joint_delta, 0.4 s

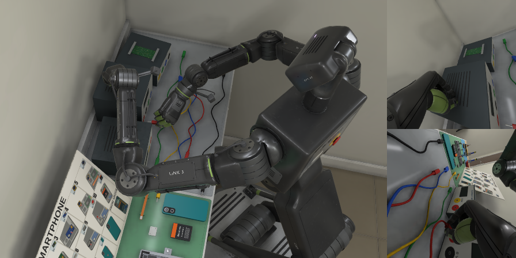R joints 66 11 -89 85 85 -34 -73, 439 165 43, 47 37 -80, -58 81 3, 1, tips 16 34 124, 18 56 126, 6 45 63, -10 43 56, -22 42 51. L joints 57 46 -46 98 56 -71 19, 568 224 165, 6 -3 -100, -94 34 -7, 0, tips 16 -37 124, 16 -57 126, 6 -44 75, -10 -40 66, -21 -39 59. Torso joints 415. Base. Camera -184 754 1345, 33 -43 -84, -70 -71 8

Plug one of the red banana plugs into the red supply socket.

R503494500490486504522499t505518493i502483493m500500500r500499500l501499500 L483499492495490516500501t501503502i500500499m500500500r500500500l500500500 B500500500
